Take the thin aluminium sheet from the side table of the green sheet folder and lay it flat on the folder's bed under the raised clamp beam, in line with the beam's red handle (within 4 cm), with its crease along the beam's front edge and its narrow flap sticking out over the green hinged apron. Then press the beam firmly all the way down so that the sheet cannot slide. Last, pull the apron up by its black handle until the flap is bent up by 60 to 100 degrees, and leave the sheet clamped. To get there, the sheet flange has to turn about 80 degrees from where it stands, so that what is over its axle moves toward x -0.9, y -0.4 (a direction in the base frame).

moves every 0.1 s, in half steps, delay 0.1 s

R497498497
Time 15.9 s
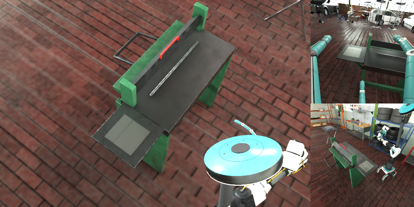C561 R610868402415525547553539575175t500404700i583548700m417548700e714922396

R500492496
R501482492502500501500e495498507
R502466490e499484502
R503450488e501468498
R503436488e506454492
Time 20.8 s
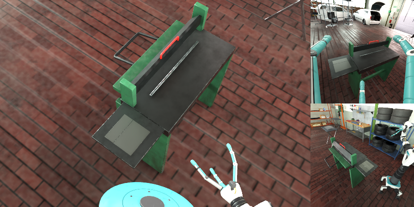C561 R573827360466524591589539523175t500404700i583548700m417548700e650879275

R498498501 B511566439
B510562443
R497498499 B508558446
B507553450
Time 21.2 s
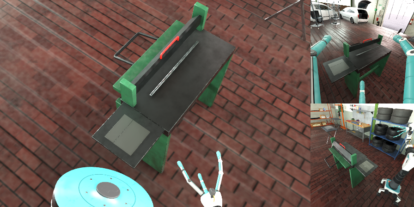C561 R558827355484525596592539505175t500404700i583548700m417548700e613880255

B507548455
B506542461
B505537466
B504531472
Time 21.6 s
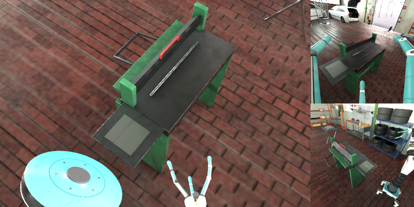C561 R550827352495525597592539495175t500404700i583548700m417548700e596880249

B503524478
B502517484
B501510490
hold
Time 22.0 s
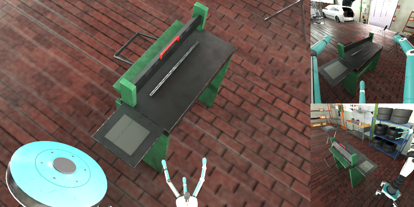C561 R545827352501525597592539489175t500404700i583548700m417548700e584881246

B500502499
B499505497
B498509494
B497513491
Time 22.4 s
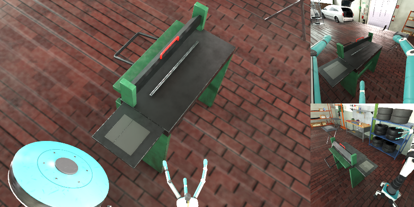C561 R546828351501524597591539489175t500404700i583548700m417548700e582881245

B497517489
B497520487
B496523485
B495526482
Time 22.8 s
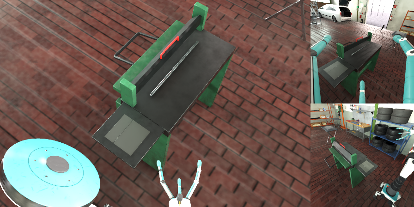C561 R538828350506525597591539485175t500404700i583548700m417548700e569878240

B495529480
B495532477
B494535475
R494494503 B493539473
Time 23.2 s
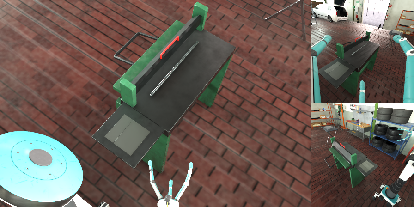C561 R529827349511525596590539480175t500404700i583548700m417548700e556878238

B493542471
B493545469
B492548468
B492550466
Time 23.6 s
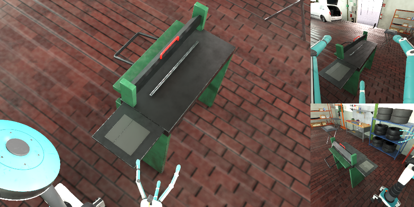C561 R516827348519525595588539472175t500404700i583548700m417548700e534878235

B492553463
B491556461
B491558460
B491560459
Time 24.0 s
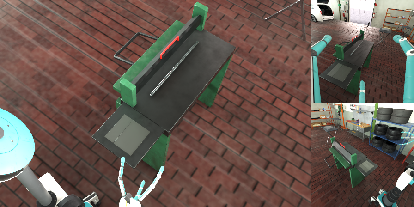C561 R499827348529525592584539463175t500404700i583548700m417548700e505878234

R495494504 B491562457
B490565456
B490567455
B490568453
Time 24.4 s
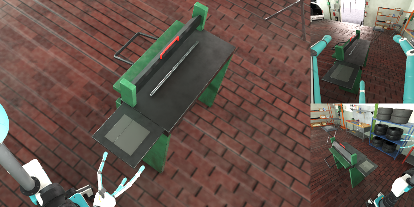C561 R479827351541524588579539452175t500404700i583548700m417548700e471878237

B490570452
B489571451
B489573450
B489574449
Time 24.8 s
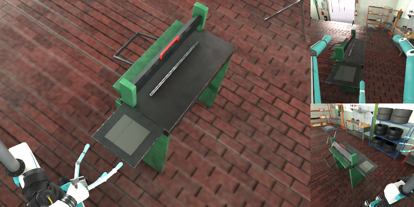C561 R457827358553525581571539442175t500404700i583548700m417548700e434878246

B490575448
B489576448
B489577448
B489577447
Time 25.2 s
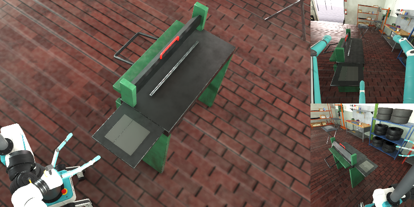C561 R436827368565525572561539431175t500404700i583548700m417548700e396878260

B489577446
B489578447
B489578447
B489578447
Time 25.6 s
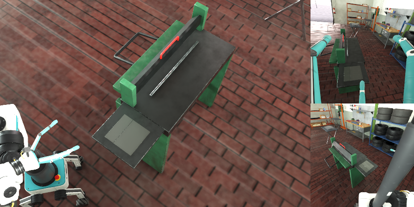C561 R415827381575524561550539423175t500404700i583548700m417548700e359878282

B489578447
R498496504 B489577447
B489576447
B489576448
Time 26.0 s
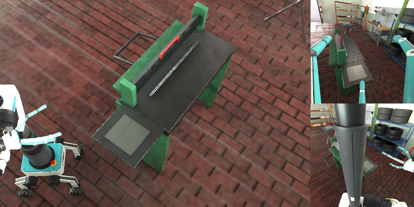C561 R397827399584525548537539416175t500404700i583548700m417548700e326879309

B490576448
B490574449
B490573450
B489572451
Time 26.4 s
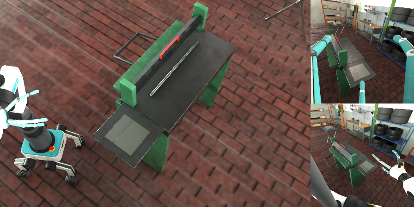C561 R383827417590525535524539411175t500404700i583548700m417548700e299879339

B489570452
B490568453
B491567454
B491565455
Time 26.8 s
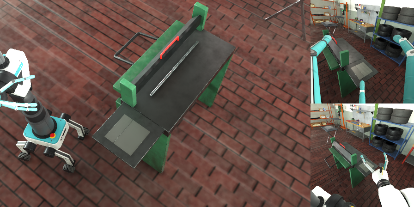C561 R371827436594524522511539408175t500404700i583548700m417548700e278879371

B490563457
B490560458
B491558460
B492556462
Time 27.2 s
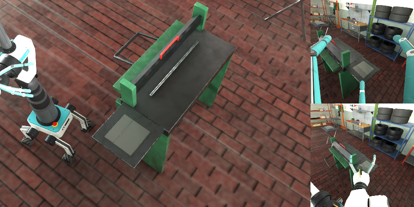C561 R363827457597524508498539408175t500404700i583548700m417548700e260879410

B492554463
B492551465
B492548467
B492545469
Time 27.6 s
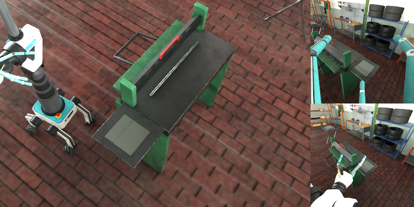C561 R360827471597525499489539408175t500404700i583548700m417548700e254879430

B493542471
B494539473
B494537475
B494534477
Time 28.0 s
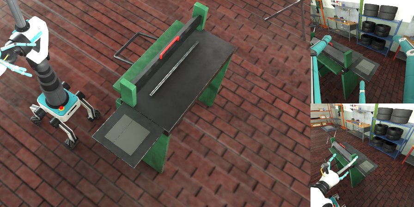C561 R358827485596525490481539410175t500404700i583548700m417548700e248880458

B495530479
B496526481
B496523484
B496520487
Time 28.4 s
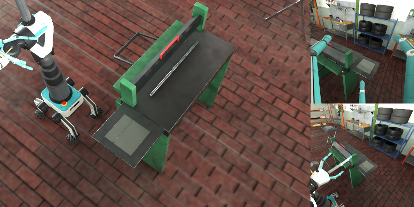C561 R357827493596525485476539411175t500404700i583548700m417548700e246880470

B497516489
B498513491
B498510493
B499506496
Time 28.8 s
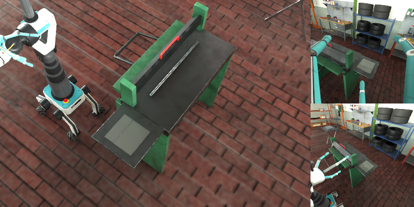C561 R357827498595525482474539412175t500404700i583548700m417548700e245880479

hold
hold
hold
hold
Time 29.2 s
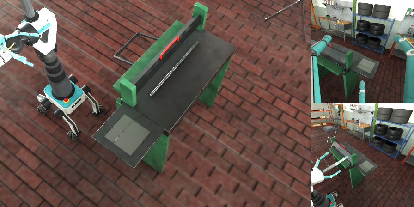C561 R356827498595525482473539412175t500404700i583548700m417548700e245880481

hold
hold
hold
hold
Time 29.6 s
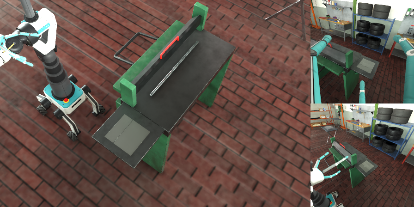C561 R357827498595525482473539412175t500404700i583548700m417548700e244879481

hold
R503496505
R510496509501496499500
R519496514505490497500
R530496521508484494500
R541496526511478491500
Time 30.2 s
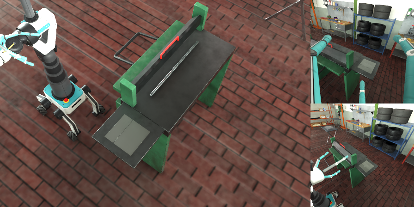C561 R358827500596524485476540412175t500404700i583548700m417548700e245880481

R551494532515472489500
R562490539519466485500e548542465
R568486544526462480500e557548463
R572478545531458477500e564556458
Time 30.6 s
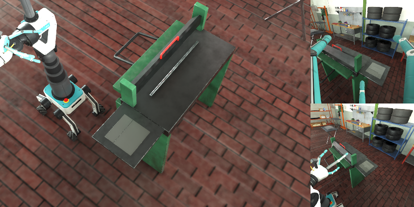C561 R365827504598520498489547413175t500404700i583548700m417548700e247882479

R576472544538456472500e567558461
R577466539545456470500e573564460
R580460531553458467500e576566463
R583456515560462465500e579572466
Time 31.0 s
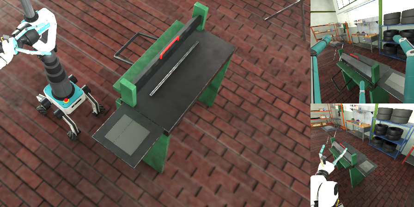C561 R376823512597505523515563424175t500404700i583548700m417548700e255888474

R588458495569466465500e575570473
R595464472576472466500e577576477
R604480446585480471500e574576483
R617502422591490476500e576580487
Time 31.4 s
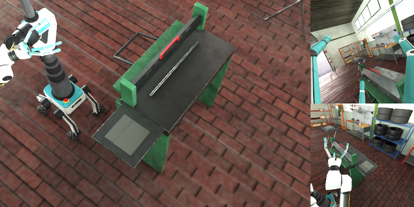C561 R388815514589478539540580455175t500404700i583548700m417548700e267897469

R630532402594498485500e579580493
R645570391596508494500
R658614386595514504500e581580502
R665658393593522516500e581580508
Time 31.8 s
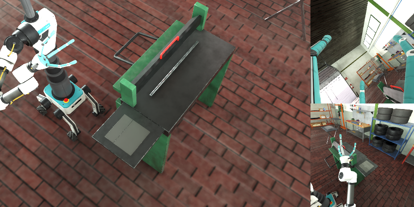C561 R410818497585452522549587504175t500404700i583548700m417548700e284910467

R659684403585528525500e580576512
R638684417571536531500e579566514
R612670431556542536500e576552514
R588658447541544542500e573542514
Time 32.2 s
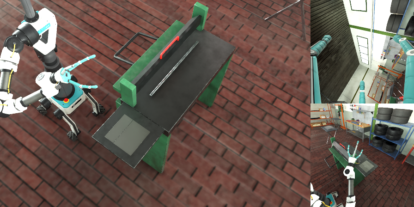C561 R433841481590457493543584534175t500404700i583548700m417548700e294919469

R572656465531542549500e572534513
R560662484522538557500e570528514
R550668501516532563500e570524514
R538670518511524569500e566522516
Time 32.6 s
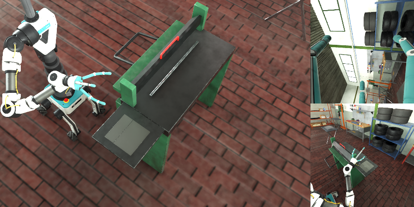C561 R446868472593483467531585542175t500404700i583548700m417548700e306926471

R523668528507518570500e559518515
R508658534500514572500e552514514
R494646537494510570500e545510513
R484634536490504569500e538508512
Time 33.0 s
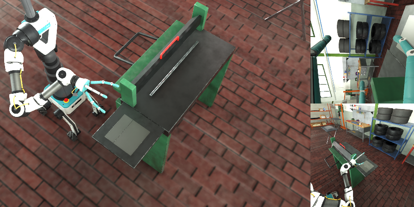C561 R451897474588517456504590544175t500404700i583548700m417548700e316930474

R478620537490500563500e529508510
R475602534491498559500e527506508
R475584531492496549500e525504508
R476564527493496542500e520502507
